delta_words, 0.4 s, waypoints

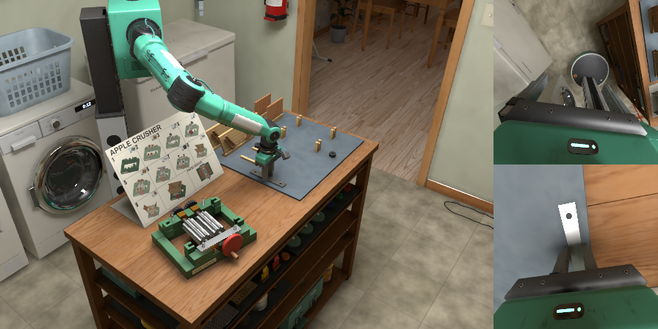R 80 1114 1498, 0 100 0, -61 0 -79, 26. L -230 709 2303, -1 100 0, 22 0 -98, 110. Base. Camera 1138, 0 58 82, 100 0 0

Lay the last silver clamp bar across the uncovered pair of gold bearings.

R left 11 up 49 near 11 ccw 3 close 12 L right 0 B500500500
